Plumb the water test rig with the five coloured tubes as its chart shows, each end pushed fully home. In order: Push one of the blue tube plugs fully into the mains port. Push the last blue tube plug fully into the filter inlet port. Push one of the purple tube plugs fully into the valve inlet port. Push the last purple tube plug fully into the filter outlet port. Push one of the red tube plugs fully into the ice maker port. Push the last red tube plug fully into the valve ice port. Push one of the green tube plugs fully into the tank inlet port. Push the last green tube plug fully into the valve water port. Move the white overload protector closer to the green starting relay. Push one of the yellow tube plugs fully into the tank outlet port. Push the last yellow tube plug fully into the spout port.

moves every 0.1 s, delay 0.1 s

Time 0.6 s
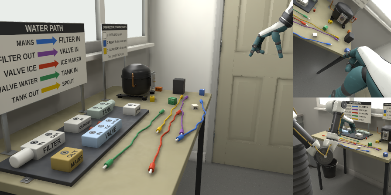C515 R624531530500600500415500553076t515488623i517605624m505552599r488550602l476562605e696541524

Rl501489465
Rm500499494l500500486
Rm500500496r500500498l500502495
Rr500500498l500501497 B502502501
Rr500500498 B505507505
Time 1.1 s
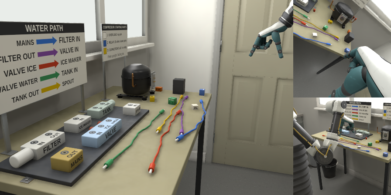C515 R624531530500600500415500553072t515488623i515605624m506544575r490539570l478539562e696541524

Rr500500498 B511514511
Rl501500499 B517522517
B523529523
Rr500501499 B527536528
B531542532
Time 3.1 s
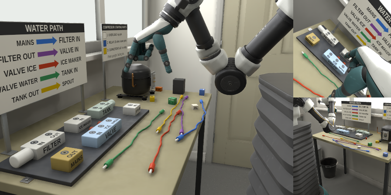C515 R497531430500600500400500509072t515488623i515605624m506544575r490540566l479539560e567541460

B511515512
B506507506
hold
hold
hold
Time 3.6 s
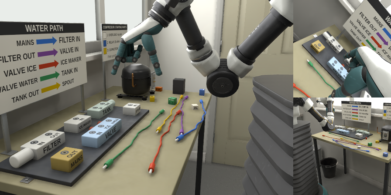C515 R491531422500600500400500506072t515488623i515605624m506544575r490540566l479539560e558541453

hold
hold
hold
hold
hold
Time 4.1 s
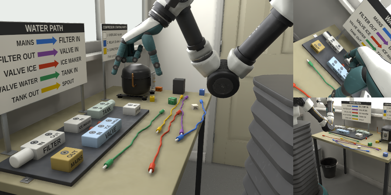C515 R491531422500600500400500506072t515488623i515605624m506544575r490540566l479539560e558541452

hold
hold
R500501496496497502500t500502501i500498501
R499505493491494503500t500512501i500489501
R501511498484496502500i500488501
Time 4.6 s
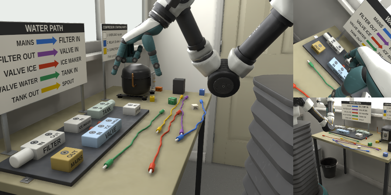C515 R491531421498600497400498504070t515489623i515604624m506544575r490540566l479539560e558541453

R503515505478500500500t500513501i500487500
R506516511474505498500i500488500
R509514514471508495500t500506498i500487500
R512511514470510493500t500509499i500487500
R513509514470512492500t500511500i500488500
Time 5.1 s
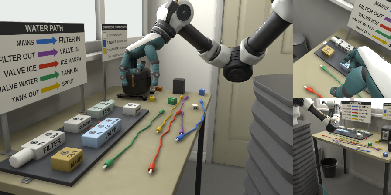C515 R493538424500591458400504508042t515506624i516582625m506544575r490540566l479539560e576533474

R514509513470514491500t500512500i500488500
R514510514469515490500t500511500i500490500
R514511514470516489500t500509500i500496500
R514512513472517489500t500509500i500497500
R514514512474518490500t501507499i501490498m500500499r500500499l500500499
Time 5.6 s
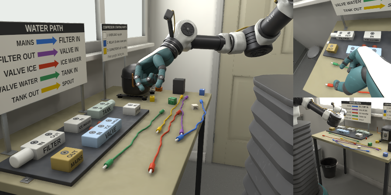C515 R500543430497559419407529525019t515522624i516568625m506544575r490540566l479539560e597514491

R513515512476519490500t500502500i499498500l500499500
R511515512479520490500t500509498i500491498l500500499
R510514510481520489500t502522493i503481493m500500497r500500497l500500498
R508513508483520488500t500500501i500504501m500500501r500500501l500500501
R507512506485520488500i498511503r500500501l500500501
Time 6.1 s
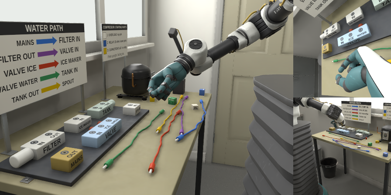C515 R506549436475528407425555537000t516539621i518551621m506544572r490540564l479539558e606498497

R506512504486520487500m500500502
R506511502486520485500
R506510501486520484500
R505511501487519483500e496488503
R505511501488519482500e498492502
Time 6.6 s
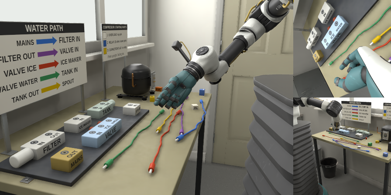C515 R508555439450515415455580541012t515528625i515565626m506544575r490540566l478539559e607492498

R506514501488519480500e499495501
R507514501488520479500e501499500
R506513502489519479500e501502500
R506511501489519478500e501503499
R505509501489518478500e498502500
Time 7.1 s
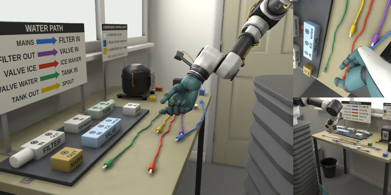C515 R511561441430520431497595531012t515527625i515565626m506544575r490540566l478539559e607490499

R504508501489518478500e498503500
R504506501490518479500e496503500
R505506501490517478500e496505500
R505505501489516478500e493501501
R505504501489515478500e488494503
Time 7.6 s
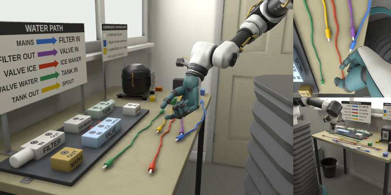C515 R514566443422536448538592508012t515527625i515565626m506544575r490540566l478539559e606492498

R506503502489515477500e486492503
R508504503489514476500e491498501
R509504503488513476500
R511505504486511476500
R512506506484510475500
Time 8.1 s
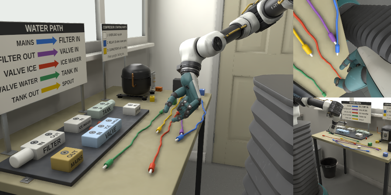C515 R518569445429557457569569478012t515527625i515565626m506544575r490540566l478539559e602492499

R513508508482510474500
R514509508478509475500
R515509509473508476500
R514508510471508479500
R511511507474507485500
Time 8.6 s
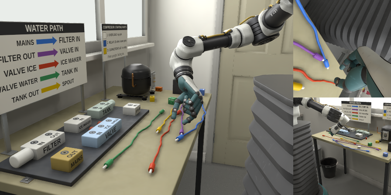C515 R526574449448564444583523449012t515527625i515565626m506544575r490540566l478539559e602504495

R508513504480505491500
R504509501489503496500
hold
R500499499
hold
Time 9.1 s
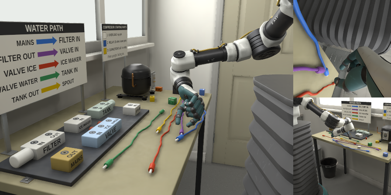C515 R528577451451555432581500441012t515527625i515565626m506544575r490540566l478539559e602516490

hold
hold
hold
R500498498
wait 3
R497508496
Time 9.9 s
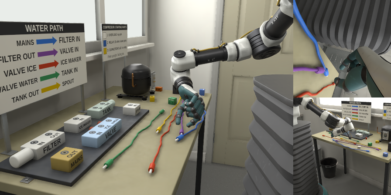C515 R529577450451555433581500441012t515527625i515565626m506544575r490540566l478539559e603516490

R495517493
R494522490
R495520491
R497514494501500499500
R498508498
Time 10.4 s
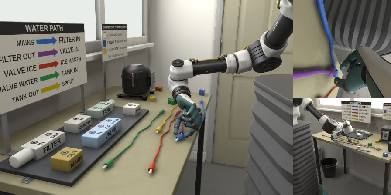C515 R527586447451555432581500441012t515527625i515565626m506544575r490540566l478539559e601527483

hold
hold
hold
Rt500507500i501494500
hold
Rt500507500i501494500
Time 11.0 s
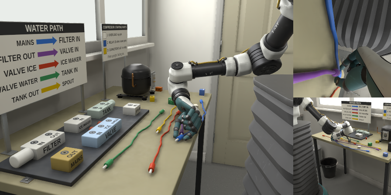C515 R526587448451556433581500441008t515531625i516563626m506544574r490540566l478539559e601529481

Rt499506500i500494500
Rt500506498i500494498
Rt501515494i502485494m500500497r500501498l501500498
Rt503524490i504477489r500500497
Rt503526489i505476489m500500497r500500497l501500497
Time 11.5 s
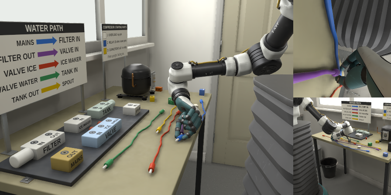C515 R526587448451556433581500441002t515535624i516559625m506544573r490540565l479539558e601529481

Ri502475489m500500497r500500497
Rt505525490m500500497r500500497l501500498
Rt506525490m500500497r500500497l501500498
Rm500500497r500500497l500500498
hold
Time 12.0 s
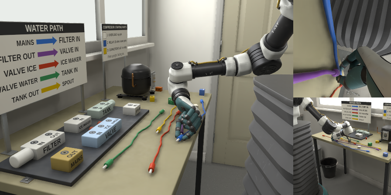C515 R526587448451556433581500441001t514536624i518558626m506544568r490540560l479539555e601529481

Rt506525489m500500497r500501497l500500498
hold
Rm500500497l500501498
hold
R500496499t507524490m500501498r499501499l500501499
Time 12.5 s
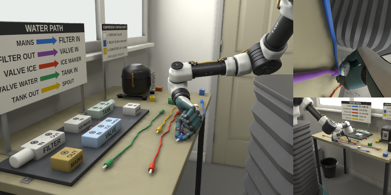C515 R526587448451556433581500441000t514536624i518559626m506544564r490541557l479540552e601529481

R498483499501500496500
R496468499502501491500
R494458500503501485500i503475488r500502499l500501499
R494457500504502482500
R495460501506503481500
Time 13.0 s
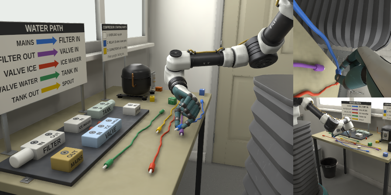C515 R525576448459564435579490440001t518535624i516558625m506545563r490543556l478541551e599523485

R496463503507503481500
R495466505507504481500t501525489i505477489
R494468508508505482500
R493469510509507483500
R491470513510509483500t500525490i505476489
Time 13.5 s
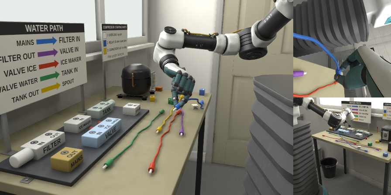C515 R523559451478582447569474432001t519536624i516558625m506545563r490543556l478542551e593517490

R486473517509511485500
R480475522508513487500
R473480526506515490500t499525490
R468485527504518492500
R463492526502519493500
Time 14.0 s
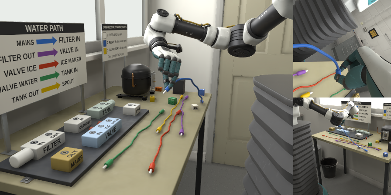C515 R514548463488591461546471416001t518535624i516558625m506545563r490543556l478542551e584514490

R460498523501520494500
R459503515499520494500
R459507506499519493500
R461507495499518492500
R462506487499518491500
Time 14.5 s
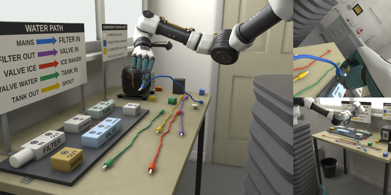C515 R495549471488593464513466407001t516535624i516558625m506545563r490543556l478542551e568519483

R465504480500518490500
R467503475500517489500
R468502469500517488500
R468501466500517488500
R470501462500516488500
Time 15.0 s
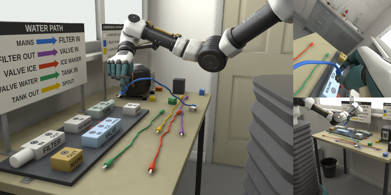C515 R478552460496594466479466409001t516535624i516558625m506545563r490543556l478542551e555524472

R472502459500516488500
R474505455499516487500
R476508453499516487500
R478509452499516487500
R480510454499515487500
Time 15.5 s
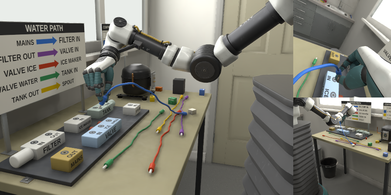C515 R464555440508593464448473419001t516535624i516558625m506545563r490543556l478542551e546530456

R481509456498515487500
R482509458498515486500
R483507460498516486500
R483506461499516487500
R484507462499515487500
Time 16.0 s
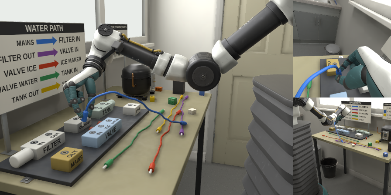C515 R455560419519588457424486437001t515535624i516558625m506545563r490543556l478542551e539533439

R484510462498515488500
R487515468498513489500
R491519475499510492500
R496513486500506496500
R499505494
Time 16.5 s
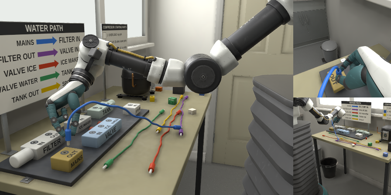C515 R448567403525583450411499455001t515535624i516558625m506545563r490543556l478542551e535532425

hold
hold
hold
hold
hold
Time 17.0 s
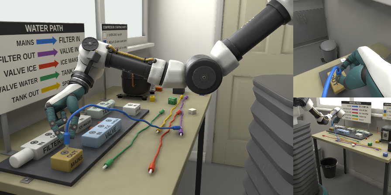C515 R448568403524583450410499456001t515535624i516558625m506545563r490543556l478542551e535533424

R502497498
hold
hold
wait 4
R499500499500500498500
R496502499501500496500
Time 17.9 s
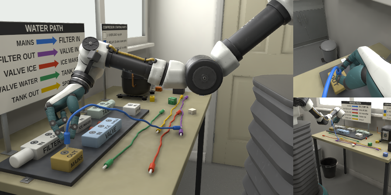C515 R448568403524583450410499456001t515535624i516558625m506545563r490543556l478542551e535533424

R494503498501500495500
R495502498501500496500
R498501499
R500499499
hold
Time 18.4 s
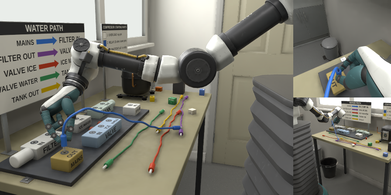C515 R446569402530582450411505456001t515535624i516558625m506545563r490543556l478542551e531528424

R501498499
hold
hold
hold
hold
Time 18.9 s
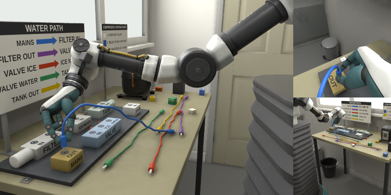C515 R446569402529582450411505456001t515535624i516558625m506545563r490543556l478542551e531528423

hold
R501499499
R502501499
R502503499500500501500
R502505499
R501506499
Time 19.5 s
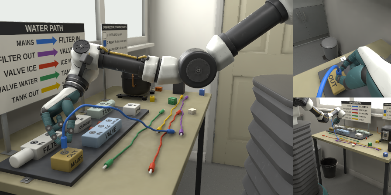C515 R446571402529582450410505456001t515535624i516558625m506545563r490543556l478542551e531528423

R501505499
hold
R502502499
hold
hold
